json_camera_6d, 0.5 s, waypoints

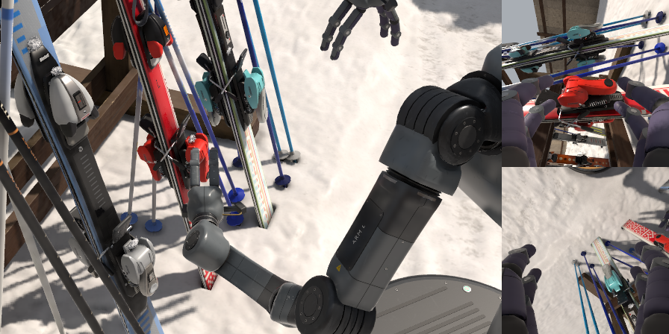R 264 -301 1762, -7 76 64, -88 25 -40, 151, tips 22 -87 176, 22 87 176, -22 87 176, -22 -87 176. L -110 15 1779, -4 -60 80, 1 80 60, 100, tips 22 60 176, 22 -60 176, -22 -60 176, -22 60 176. Camera 1630, 8 -76 -64
{"right": {"position": [0.264, -0.301, 1.762], "rotation": [0.468, 0.595, -0.654, -0.881, 0.251, -0.402], "gripper": 0.151, "thumb": [0.022, -0.087, 0.176], "index": [0.022, 0.087, 0.176], "middle": [-0.022, 0.087, 0.176], "ring": [-0.022, -0.087, 0.176]}, "left": {"position": [-0.110, 0.015, 1.779], "rotation": [0.999, -0.031, 0.030, 0.007, 0.798, 0.603], "gripper": 0.100, "thumb": [0.022, 0.060, 0.176], "index": [0.022, -0.060, 0.176], "middle": [-0.022, -0.060, 0.176], "ring": [-0.022, 0.060, 0.176]}}

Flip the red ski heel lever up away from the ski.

{"right": {"position": [0.264, -0.301, 1.762], "rotation": [0.468, 0.595, -0.654, -0.881, 0.251, -0.402], "gripper": 0.151, "thumb": [0.022, -0.087, 0.176], "index": [0.022, 0.087, 0.176], "middle": [-0.022, 0.087, 0.176], "ring": [-0.022, -0.087, 0.176]}, "left": {"position": [-0.114, -0.020, 1.827], "rotation": [0.999, -0.032, 0.030, 0.008, 0.798, 0.603], "gripper": 0.100, "thumb": [0.022, 0.060, 0.176], "index": [0.022, -0.060, 0.176], "middle": [-0.022, -0.060, 0.176], "ring": [-0.022, 0.060, 0.176]}}
